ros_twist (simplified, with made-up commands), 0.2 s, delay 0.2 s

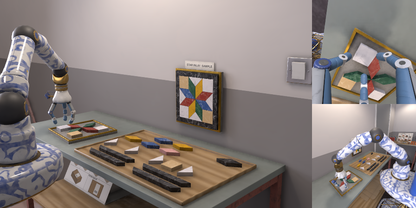R 441 380 63, -2 0 -100, 99 -13 -2, 66, tips 0 -41 146, 35 21 147, -35 20 146. Base. Camera -325 -1110 491, 67 71 -22, 73 -69 -2

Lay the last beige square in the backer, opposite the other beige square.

twist: {linear: {x: 0.015, y: -0.258, z: 0.014}, angular: {x: -0.01, y: 0.00, z: -1.13}}
gripper: {position: 0.073}
thumb: {thumb_x: 0.000, thumb_y: 0.000, thumb_z: 0.000}
index: {index_x: 0.000, index_y: 0.000, index_z: 0.000}
middle: {middle_x: 0.000, middle_y: 0.000, middle_z: 0.000}
cmd_vel: {linear: {x: 0.000, y: 0.000}, angular: {z: 0.00}}
